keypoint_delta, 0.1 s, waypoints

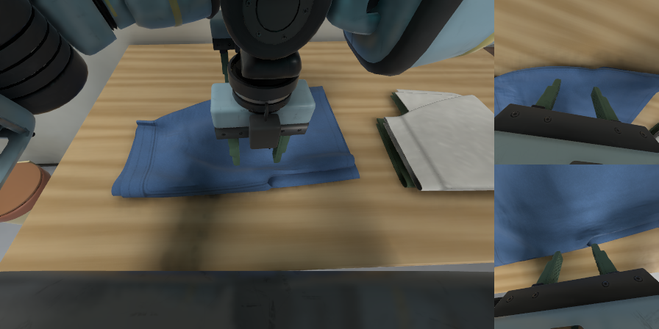R 16 252 175, 0 100 0, 100 0 8, 56. L -10 257 395, -1 100 0, 100 1 9, 59. Base. Head 0 58. Camera 1127, 0 85 53, 100 0 0

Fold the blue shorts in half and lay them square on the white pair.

R493500496500500502500500498 L509500502500500498500500502 B501500500 E500499
